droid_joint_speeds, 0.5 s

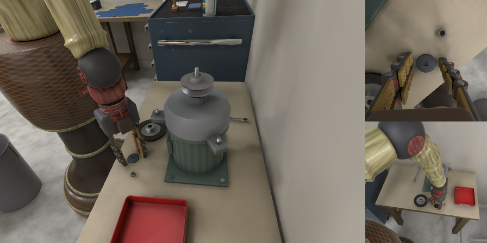R joints 12 27 49 85 0 19 6, 526 -103 741, 0 0 -100, -30 -95 0, 46. Torso joints 254. Camera 881 -316 1191, -45 60 -66, 83 55 -6

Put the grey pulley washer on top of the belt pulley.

[0.00, 0.00, 0.00, 0.00, 0.00, 0.00, 0.00, 0.77, 0.000]
